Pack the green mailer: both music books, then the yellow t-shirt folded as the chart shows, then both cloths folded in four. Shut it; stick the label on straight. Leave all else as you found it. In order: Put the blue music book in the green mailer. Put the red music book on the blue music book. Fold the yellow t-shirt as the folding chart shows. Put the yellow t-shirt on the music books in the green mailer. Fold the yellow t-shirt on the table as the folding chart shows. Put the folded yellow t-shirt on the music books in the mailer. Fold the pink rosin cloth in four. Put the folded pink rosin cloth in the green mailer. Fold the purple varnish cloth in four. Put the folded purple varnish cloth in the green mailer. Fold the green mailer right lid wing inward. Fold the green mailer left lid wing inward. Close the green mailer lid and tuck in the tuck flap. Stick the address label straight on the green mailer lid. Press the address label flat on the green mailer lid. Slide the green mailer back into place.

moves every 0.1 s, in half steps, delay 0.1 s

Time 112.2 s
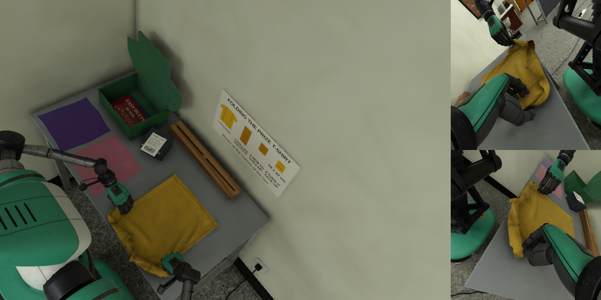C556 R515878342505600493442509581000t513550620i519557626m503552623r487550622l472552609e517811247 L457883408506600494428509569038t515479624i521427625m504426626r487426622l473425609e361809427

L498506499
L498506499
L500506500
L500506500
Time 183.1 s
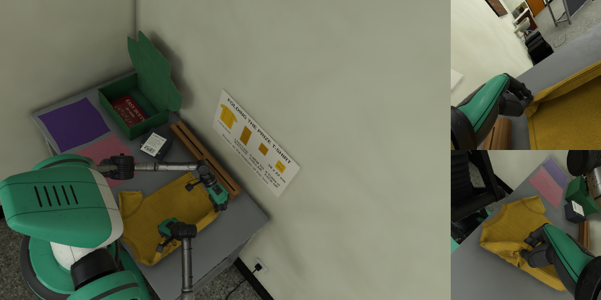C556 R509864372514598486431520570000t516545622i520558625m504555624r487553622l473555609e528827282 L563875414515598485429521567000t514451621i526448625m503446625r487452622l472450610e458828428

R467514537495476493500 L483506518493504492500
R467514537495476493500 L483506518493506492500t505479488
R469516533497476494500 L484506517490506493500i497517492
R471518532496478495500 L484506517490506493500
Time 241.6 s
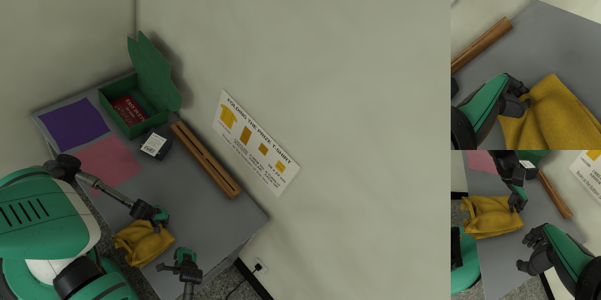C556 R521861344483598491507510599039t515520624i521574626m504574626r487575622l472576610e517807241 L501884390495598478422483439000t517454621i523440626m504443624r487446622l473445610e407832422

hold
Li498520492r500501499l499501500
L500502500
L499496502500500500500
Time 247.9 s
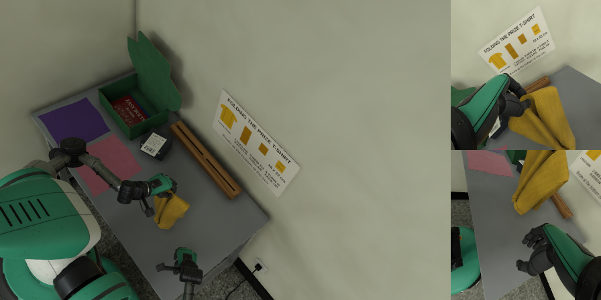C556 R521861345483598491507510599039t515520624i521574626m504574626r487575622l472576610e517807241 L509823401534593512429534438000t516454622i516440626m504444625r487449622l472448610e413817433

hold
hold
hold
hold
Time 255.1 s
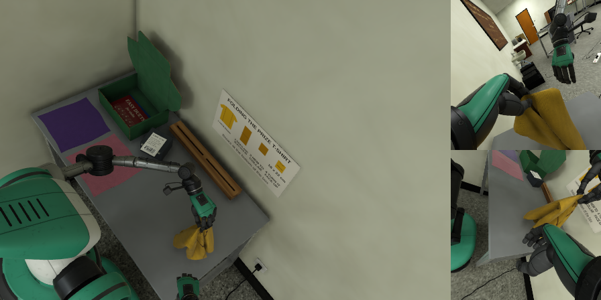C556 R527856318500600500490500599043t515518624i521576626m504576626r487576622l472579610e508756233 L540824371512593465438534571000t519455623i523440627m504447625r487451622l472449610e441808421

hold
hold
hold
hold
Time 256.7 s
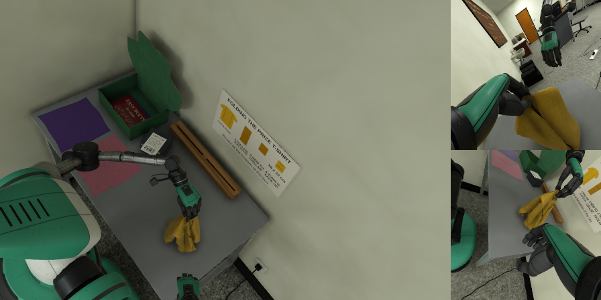C556 R527856318500600500490500599043t515518624i521576626m504576626r487576622l472579610e508756233 L525841388512593465438535571000t519455623i523440627m504447625r487451622l472449610e423817429

L461568543
L460568544496500499500
L461566546
L461566546497500497500e462516502
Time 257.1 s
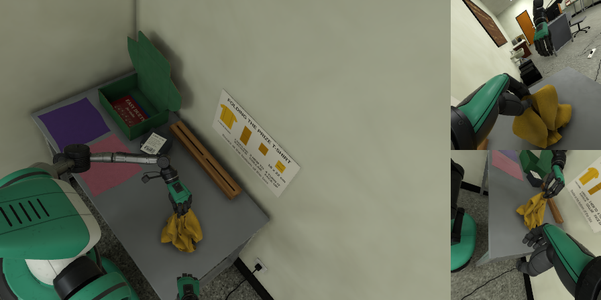C556 R527856318500600500490500599043t515518624i521576626m504576626r487576622l472579610e508756233 L516856398514592462439538570000t519455623i523440627m504447625r487451622l472449610e414823429

L460564547497500497500
L456562549495500496500
L456552549
L457544550497500497500
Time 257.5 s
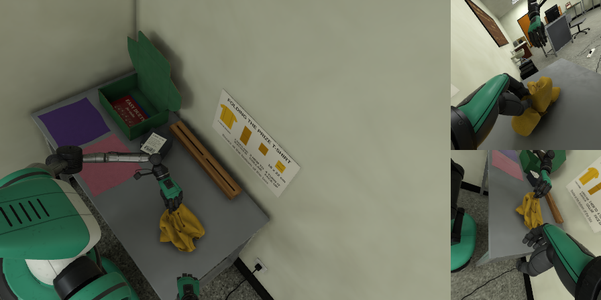C556 R527856318500600500490500599043t515518624i521576626m504576626r487576622l472579610e508756233 L509868407516590460440541569000t519455623i523440627m504447625r487451622l472449610e407826428

L457532550
L452526553
L449520559
L447518562e475488510
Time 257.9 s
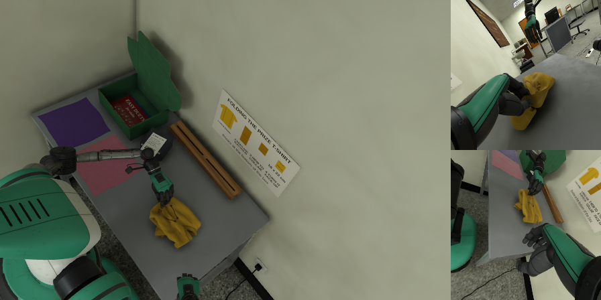C556 R527856318500600500490500599043t515518624i521576626m504576626r487576622l472579610e508756233 L499874417517590459441543568000t519455623i523440627m504447625r487451622l472449610e402826429

L447514562
L448514561
L455514553
L460510547
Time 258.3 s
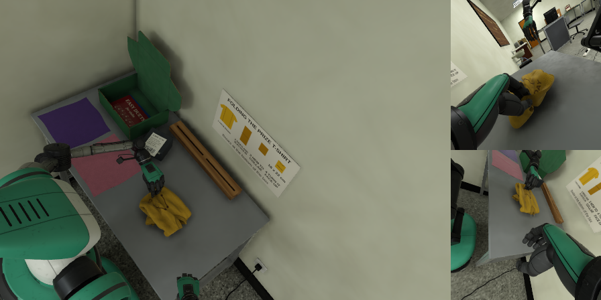C556 R527856318500600500490500599043t515518624i521576626m504576626r487576622l472579610e508756233 L488877430517590459441543568000t519455623i523440627m504447625r487451622l472449610e398824430

L469506537
L477504527
L487502515
hold
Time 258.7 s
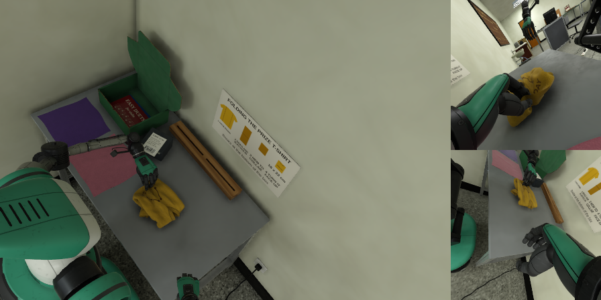C556 R527856318500600500490500599043t515518624i521576626m504576626r487576622l472579610e508756233 L482879437517590459441543568000t519455623i523440627m504447625r487451622l472449610e397824431

hold
hold
R493500515t500499500m500501500r500501500 L500498500502500501500
R484502531500498500500i500501500 Lt498493497i498512496m500502499r500498500l500498500
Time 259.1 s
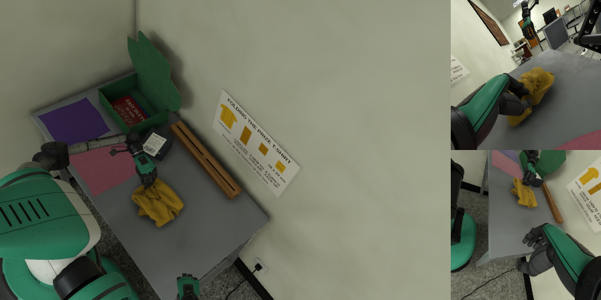C556 R526856319500600500490500599043t515518624i521576626m504576626r487577622l472579610e509756233 L482879437517590459440542568000t519455623i523440627m504447625r487451622l472449610e397824431

R476502550 L500498500502500501500t497505500i498504498m500496500r500493500l500492500
R471502562500496500500e544512532 L500498500503500503500t497507501m500497500r500493500
R466502571500496500500e548534530 Lt497513501i499497498m500491500r500487500l500488500
R460504574500494500500t500499500r500501500l500501500 L499496502503500503500t498508501i500498499m500496500r500495500l500495500
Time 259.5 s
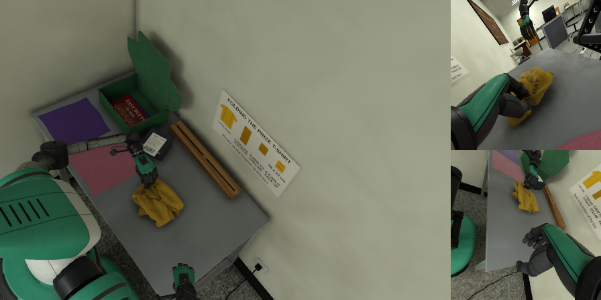C556 R520857331499600499487501599044t515517624i521577626m504577626r487577622l472579610e517761239 L482879437516591461440540569005t516462624i521442625m504442625r487443622l472441610e396823432

R466502571 L500496500503500503500t499510501i500492500m500493501r500492500l501494499
R473502559 L500496500503500503500t500511500i500490500m500491500r500491500l500490500
R478502557501498498500i500501500m500501500l500501500e483694501 L500494500503500503500t500503500i500496500m500496500r500496500l500495500
R471504568501494498500 L500492500503500503500t500505500i500494500m500494500r500493500l500493500
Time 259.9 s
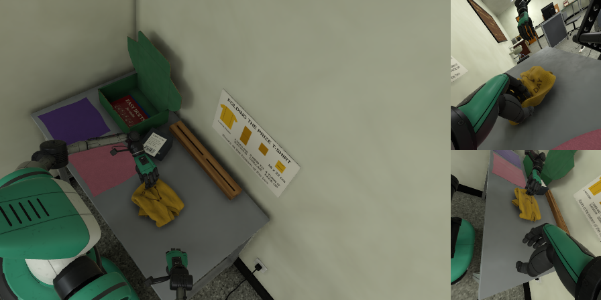C556 R514858343500600499485501599045t515516624i521577626m504577626r487578622l472580610e519794238 L482878438514592463439537570026t515474624i521433625m504433625r487433622l472431610e396822432

R463504584501492498500t500499500r500501500 L499490502504498501500t500502500i500498500m500497500r500497500l500497500
R459508591500490500500 L499486504507496501500t500508500i500492500m500492500r500492500l500492500
R458510593500488500500i500501500m500501500l500501500 L499480504507494501500t500503500i500498500m500498500r500498500l500498500
R458510593501486498500t500499500 L500478503509494502500t500506500i500495500m500495500r500495500l500495500
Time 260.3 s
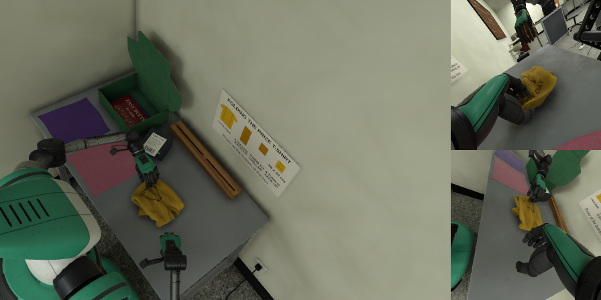C556 R505860364500600499477501597047t515516624i521578626m504578626r487579622l472581610e517823256 L482874438514594468436533570036t515479624i521428625m504428625r487427622l473425609e392821433

R458510593503488500500r500501500 L500478503510494501500t500503500
R459510591503488500500 L503478503510494501500t500504500i500496500m500496500r500496500l500496500e478482510
R460510587500488500500 L502478504510492501500
R462510581501490498500 L503480505513490500500t500502500i500498500m500498500r500498500l500498500
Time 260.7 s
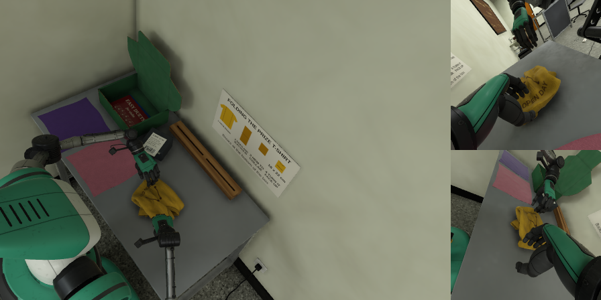C556 R498862380500600499470501595048t515515624i521578626m504579626r487580622l472581610e516835278 L482871439514596475433528569044t515482624i521424625m504424625r487423622l473421610e388818435

R464508579503492497500 L508482506514490502500t500502500i500498500m500498500r500498500
R462510578505492494500 L513484509517488501500
R461510580508492494500 L517484514520484501500l500499500
R462510578511492491500 L521486518523482501500r500499500
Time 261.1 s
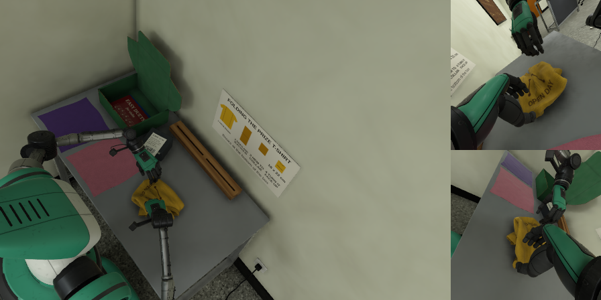C556 R490864397503600502464499593048t515515624i521578626m504579626r487580622l472581610e513838295 L484868442514598488426518565047t515484624i521422625m504422625r487422622l473420610e385815436

R463508574510492488500 L524486518523482501500t500501500i500499500m500499500l500499500
R466508568510494488500 L524488518523482501500
R469508558509494489500 L523488517521484500500t500502500r500499500l500499500
R478506544509496492500 L518490513517488499500
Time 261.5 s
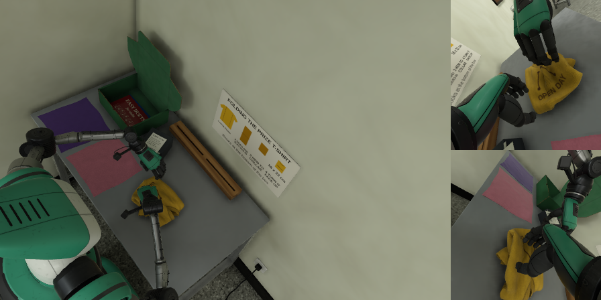C556 R482866412511599508459497591048t515515624i521578626m504579626r487580622l472581610e509838308 L489865446514599506418508557049t514485624i521421625m504421625r487421622l473419610e385813437

R487504528507498495500 L512494508511492499500
R494500513
L502498501
R500500500
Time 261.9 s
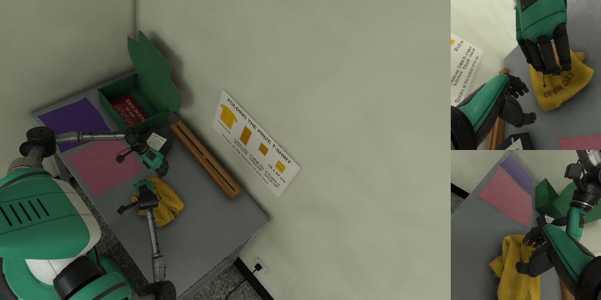C556 R481866416513599511458495591048t515515624i521578626m504579626r487580622l472581610e507838310 L491865448513598511416505555050t514486624i521421625m504421625r487420622l473419610e385812437

hold
R500500500498498499500
R496500505495494496500 L500502497500502500500
R491502511492490494500 L498506496497502500500
R487504515488486492500 L495508496497504500500
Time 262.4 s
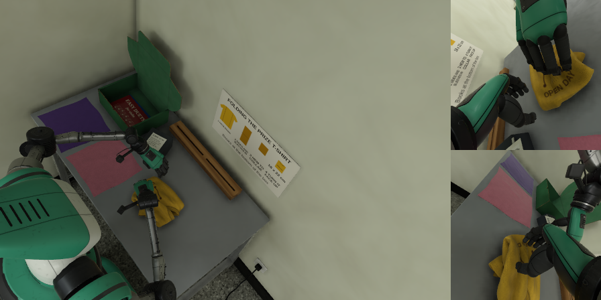C556 R480866416515598510455498589048t515515624i521578626m504579626r487580622l472581610e507837313 L491865448514598511417505555050t514486624i521421625m504421625r487420622l473419610e385812437

R484504518484484491500 L493510496497506497500
R485504521481480489500 L492512494497506497500
R482506521479478487500 L492512494496506499500
R482506521479478487500 L494512495494506498500
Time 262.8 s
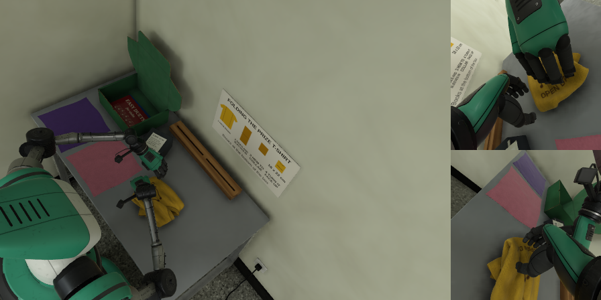C556 R477868420521598500445512582048t515515624i521578626m504579626r487580622l472581610e506832324 L490867446515599508419508558050t514486624i521421625m504421625r487420622l473419610e385813437

R482508521479478487500 L495514493495506496500
R484508518481480489500e487458555 L495516493497506497500
R487510515482484487500e494452550 L494516495
R491510511485488487500e496454541 L495518496497504500500
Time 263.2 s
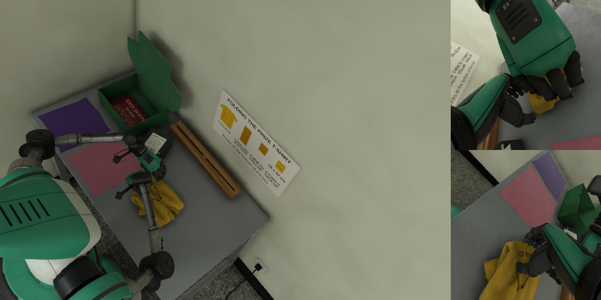C556 R474869423531595490435529570048t515515624i521578626m504579626r487580622l472581610e503824336 L489870445517598505422511561050t514486624i521421625m504421625r487420622l473419610e384815436

R492516506488490490500e494464535 L498522496
R495522506491490489500e494468529 L500524497500502500500
R497530503491492489500e491472526 L498530496
R496536502491494489500e486476525 L498534496500502500500
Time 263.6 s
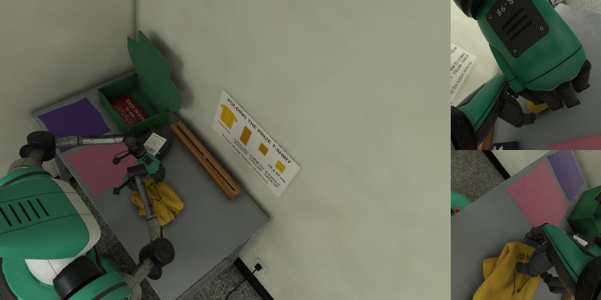C556 R473874425541590483433542561048t515515624i521578626m504579626r487580622l472581610e501817342 L488876444517598503423511563050t514486624i521421625m504421625r487420622l473419610e385817435

R496536502492496491500e483482523 L498532499500502500500
R499530502494496492500 L498526499
R499520502497496495500 L500518500
hold
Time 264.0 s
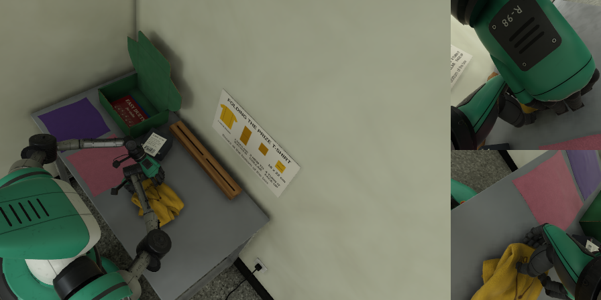C556 R472880425547586480434549557048t515515624i521578626m504579626r487580622l472581610e497814346 L488881444517598503423511563050t514486624i521421625m504421625r487420622l473419610e386819434

Li500499501
hold
hold
R500500500
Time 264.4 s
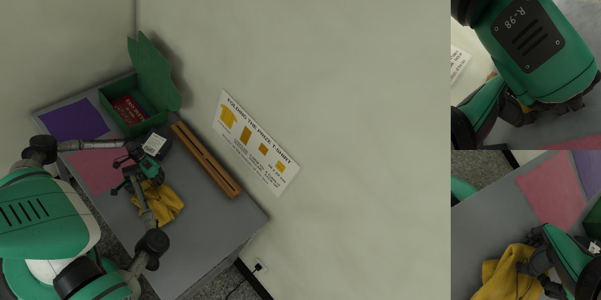C556 R472881425547586481434549557048t515515624i521578626m504579626r487580622l472581610e497814346 L488882444517598503423511563051t514486624i521420626m504421625r487420622l473419610e386819434

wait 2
R503500497 L500502500i500501499
R508502494
R511504491 L501504498
R511506491
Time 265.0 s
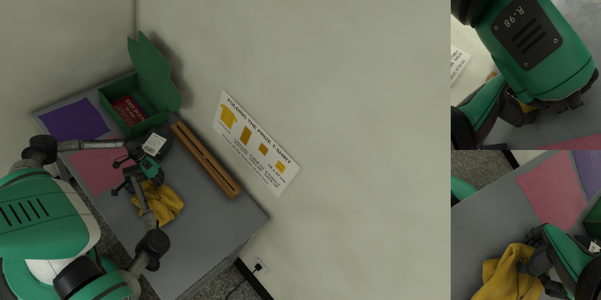C556 R473881424547586481434549557048t515515624i521578626m504579626r487580622l472581610e499815345 L488882444517598503423511563050t514486624i521421625m504421625r487420622l473419610e387819434

R511506491i500501500
R512504492t500501500i500499500m500499500r500499500l500501500 L500502500t501499500m500501500r500501500l500499500
R509502492t501504500i500498500r500494500l500495500 L501504498t501498500r500505500l500504500
R508502494t501509499i500495499m500497499r500492500l500493500 L505502497t501492499i500504500m500502499r500506500l500506500
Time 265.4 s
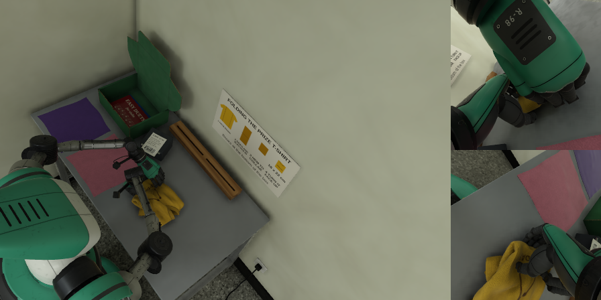C556 R475882423547586481434549557047t515516624i521577626m504578626r487579622l472581610e501816343 L488882444517598503423512563050t515486624i521421625m504421625r487421622l473418610e387819433

Rt501519496i499490498m500494498l500493500 L507500495t500497500i500502500m500503500r500502500l500500499
R504502495t502528493i499484497m500491498r500495500l500495500 L507500495t500496500i500505500m500505500r500504500l500503500
R504502495t503528491i499484496m500490498r500496500l500496500 L505500494t500497500r500506500l500504500
R505502497t502517495i500489498m500492499r500495500l500495500 L505502494t500496500i500504500m500505500
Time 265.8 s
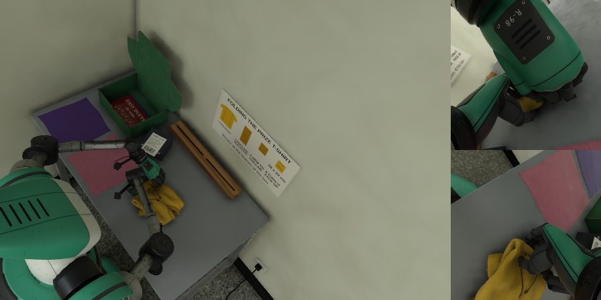C556 R476882422547586481434549557008t517542619i520561623m504569624r487570622l472572610e501816343 L490883443517598503423511563039t515480624i521426625m504426625r487428622l473424609e388820433

R504504498t500502500i500496500m500495500r500493500l500493500 L508502494t500491500i500508500m500505500r500506500l500504500
R504504498t499495503i500498501r500493500l500493500 L508502494t500496500i500504500m500505500r500505500l500505500
R505506497t500497502i500497500m500497501r500494500l500494499 L508502494t500493500i500507500m500505500r500506500l500506500
Rt500500501i500496500m500497501r500496500l501496499 L507504495i500504500m500505500r500505500l500505500
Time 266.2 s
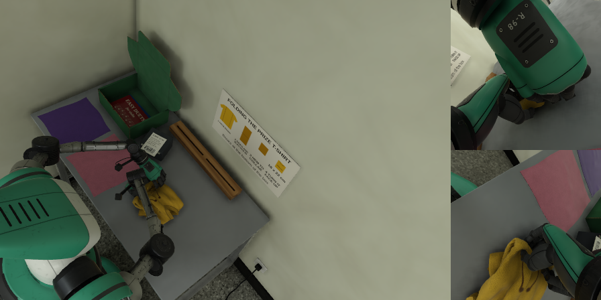C556 R477883421547586481434549557006t516541620i520560624m504565624r487563622l472565610e502816342 L491883442517598503423512563028t515474624i521432625m504432625r487434622l473429609e389820433

R504506498t500503500i500496499m500497500r500497500l501497500 L505504497t500491500i500508501m500509500r500506500l500505500
Rt500504499i500496499m500497499r500497500l500497500 L503504497t499497500i500503500m500504500r500505500l500505500
R503504500t501505499i500496499m500497499r500497500l500497500 L501504498t499496500i500504500m500505500r500506500l500506500
R503504500i500496499r500497500 Lt500496500i500505500m500505500r500506500l500506500
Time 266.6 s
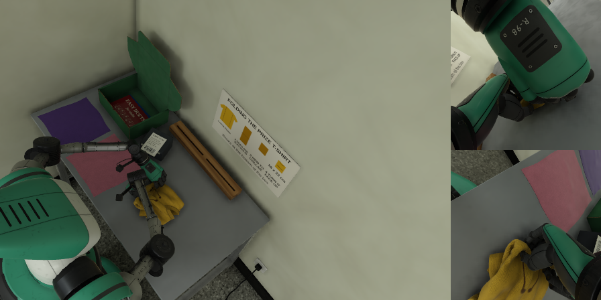C556 R477884421547586481434549557004t516541621i520558624m504562624r487560622l472561609e502817342 L492883441518598503423512563015t515468624i521438625m504439625r487441622l473436609e389821433

Rm500498500 Lt500495500i500504500r500506500l500506500
Rt501507498i500495499m500497500r500498500l500499500 Lt500494500i500505500m500505500r500506500l500506500
R503504500t501510496i500493498m500496499l500499500 L499506502t500493500i500507500m500506500r500506500l500506500
Rt502514495i500491497m501495499r500498499l500498500 Lt500493499m500506499r500506499l500506500
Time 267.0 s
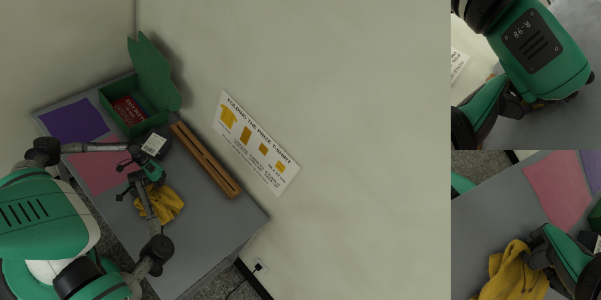C556 R478884421547586481434549557002t516541622i521557624m504560624r487558622l473559609e502817342 L492883441518598503423512563009t515466625i521440626m504443626r487448622l472443610e389821433

Rt502518492i499489496m501494498r500498499 Lt500491499i500502499m500507499l500506500
Rt502521491i499487495m501494498 Lt500495499m500508499l500505500
R504504498t503524488i499485494m500492497r500498500l500499500
Ri500484494l500498500 Lt500486495i500510497m501505497
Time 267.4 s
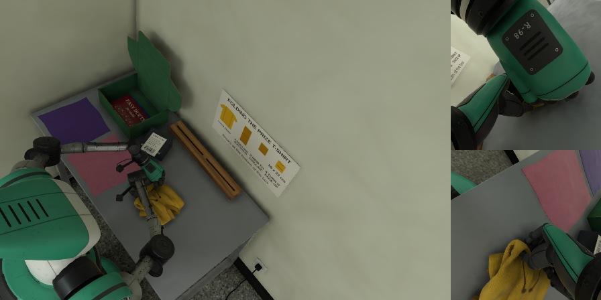C556 R478884421547586481434549557001t516542622i520557624m505559624r487556621l473557609e502817342 L492882441518598503423512563006t515465626i521441626m503447627r487453621l472450610e389821433

Rt503524488r501497500 Lt502472489i499516495m501507495
Ri499483494m500492497 Lt504462482i499521492m502510493
R501506498t503525487i498483493m500491496l500499500 Lt504462481i499521491m501512493
Ri498483493r500498500l500499500
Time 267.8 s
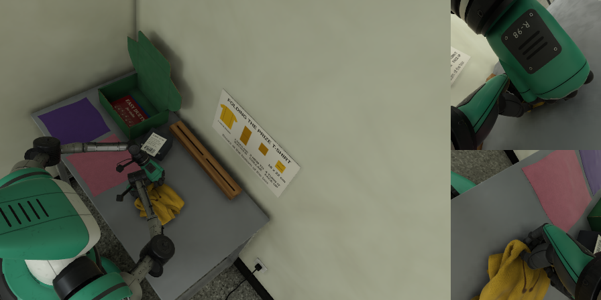C556 R478884421547586481434549557001t516542622i521557625m504558625r488554622l472555609e502817342 L492882441518598503423512563003t516463625i523444626m504446627r487453621l472451610e389821433

Rt503526487i499482493r500498500l500498500
hold
Rm501491497
Rt503527486r500498499
Ri499482492m501490496
Rt503528486l500499500
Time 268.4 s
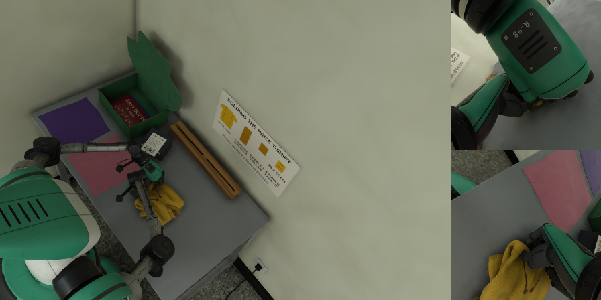C556 R478884421547586481434549557000t516541622i520556625m503557625r488552622l472553609e502817342 L492883441518598503423512563002t514462625i516444625m502446626r487453621l472451610e389821433

Rr500498500
hold
hold
R503498500502504501500 L500500503
R503492500505506504500 L502494501
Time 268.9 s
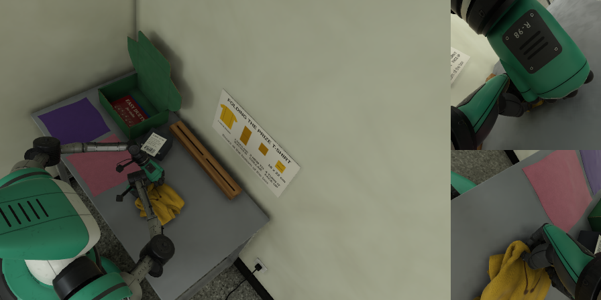C556 R478884421547586481434549557000t514541622i516556625m503557625r487551622l472552609e502817341 L492882441517598503423512563002t514462625i516444625m502446626r487453621l472451610e389820433

R503484500505508507500 L502486501
R502478501506510508500e522492490 L501480498
R501476498508512509500t504521491i504485494m501493497e529486488 L501476498
R500476497509512511500t503513495i504489496m501495498e529488485 L501476498
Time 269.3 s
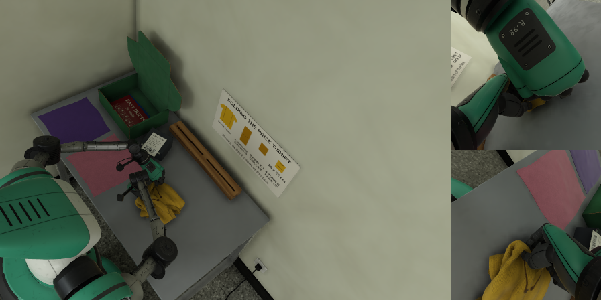C556 R478881421542589481435543563000t514542622i516557625m503557625r488551622l472552609e507816339 L492880441517598503423511563002t514462625i516444625m502447626r487453621l472451610e389819434

R501476498512510510500t502511497i503490497m501496499 L504474498
R501476498512510510500t501511496 L505474497
R498474499514512512500m500495498 L505474497503498500500
R498472499515512513500t501512495l500499500 L505472497503496500500
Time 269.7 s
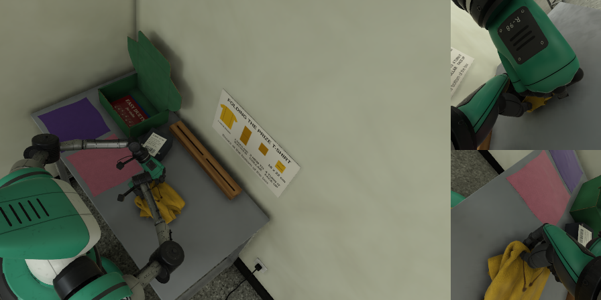C556 R478876421533593486438533571001t516541623i520557626m504557626r488551622l472552609e512816335 L493875440517598504423511563002t514462625i516444625m502447626r487453621l472451610e388818435

R498472499517512511500t501512496 L504472495
R498472499519514511500 L505470494501496498500
R498474499519514511500 L507472495503494500500
R498476499518512510500 L507474495503494500500
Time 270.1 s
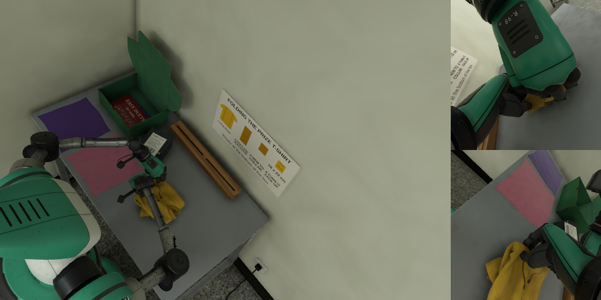C556 R477870421524597496443518580001t515541623i520557626m504557626r488551622l472552609e517818328 L494869440518598506422510561002t514462625i516444625m502447626r487453621l472451610e387816436

R498478499515510510500i500489496r500499500 L505478497
R497480500513508509500 L504480498501496498500
R498486499510506506500 L504484498
R500488500509506505500 L503488497
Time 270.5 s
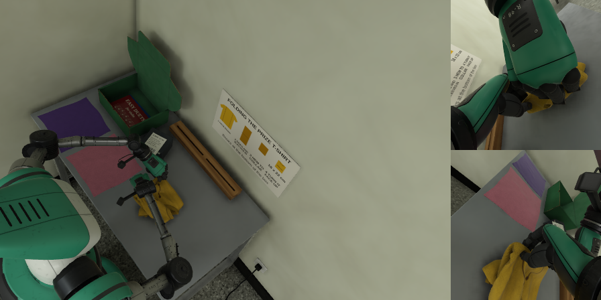C556 R477866421517598504448505585001t516541623i521557626m503557626r487551622l472552609e519820323 L495864439518598508420510559002t514462625i516444625m502447626r487453621l472451610e387815436

R500494500 L501492498500498500500
hold
hold
hold
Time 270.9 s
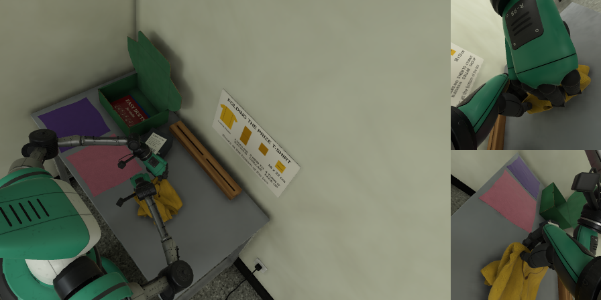C556 R477865421516599507450502586001t516541623i521557626m503557626r487551622l472552609e519820322 L495863439518598508419510558002t514462625i516444625m502447626r487453621l472451610e387814436

hold
hold
R504490495502500501500 L504490495502500501500
R506478492502502501500 L506480492
R510466488504504501500 L512468489503498503500
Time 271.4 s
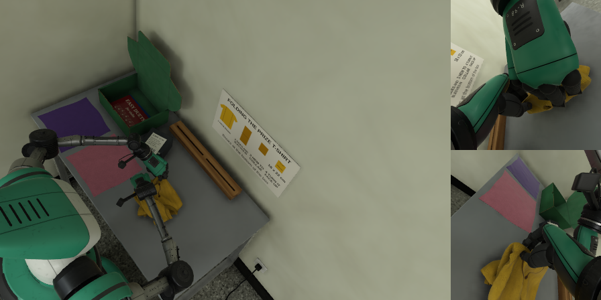C556 R477863421515599507450501587001t516541623i521557626m503557626r487551622l472552609e520820321 L496861438517598509419509558002t514462625i516444625m502447626r487453621l472451610e388814437

R511460483504506501500 L515460486
R514454483505506504500 L517452483502498504500
R514452483505506504500 L517450483502498504500
R514450483503506503500e520480486 L519448484
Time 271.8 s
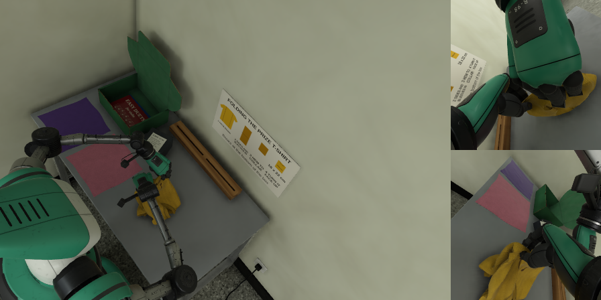C556 R480854418514598510453497588001t515541623i521557626m503557626r487551622l472552609e523818317 L499852435514598510418506557002t514462625i516444625m502447626r487453621l472451610e391812438

R513450485502506501500 L517448486502498501500
R512450489502504501500 L515450489502498501500e519480508
R512452492503504500500 L514452493
R511450493 L514450496500498500500
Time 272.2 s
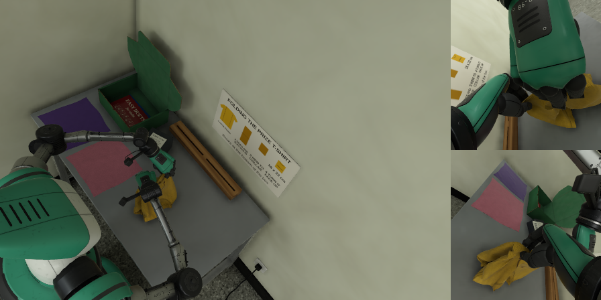C556 R483844415514598512456495590001t515541623i521557626m503557626r487551622l472552609e527814315 L502842433513598511417505556002t514462625i516444625m502447626r487453621l472451610e395808440

R513448498501502498500 L517448499501496498500
R517446501501502498500 L519446503
R519446503501504498500 L520448507501498498500
R517450504 L520450507501498496500
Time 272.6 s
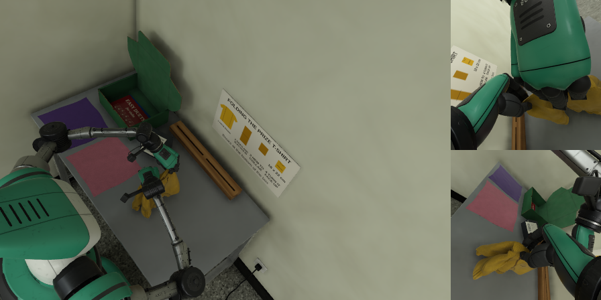C556 R486833415515598513458494591001t515541623i521556626m503557626r487551623l472552609e529809316 L506831433514598512416505555002t514462625i516444625m502447626r487453621l472451610e400805441

R515456505501502498500 L519456506
R513464503 L513464503501498498500
R509474502 L510474503501498498500
R504486501 L506486502
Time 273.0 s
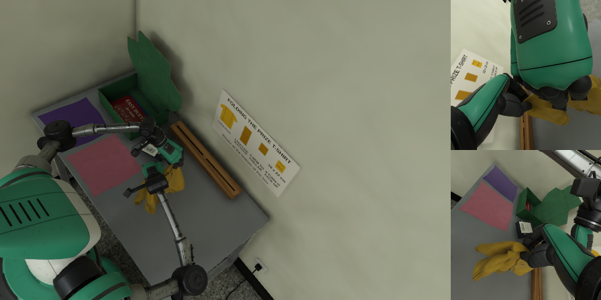C556 R489825416516598513459494591001t515541623i521556626m503557626r487551623l472552609e529806317 L509823434516598513416506554002t514462625i516444625m502447626r487453621l472451610e403803441

hold
hold
hold
hold
